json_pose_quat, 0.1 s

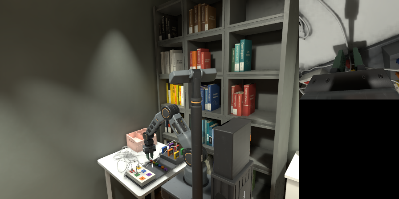R 497 0 43, 0 0 -100, -30 -95 0, 24. Base. Camera -495 832 762, 74 -65 -18, -67 -74 -6
{"arm": {"position": [0.497, 0.000, 0.043], "rotation": [0.000, -0.988, 0.151, 0.000], "gripper": 0.024}, "base": [0.000, 0.000, 0.000]}

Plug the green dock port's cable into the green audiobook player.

{"arm": {"position": [0.498, 0.000, 0.041], "rotation": [0.000, -0.988, 0.151, -0.001]}}
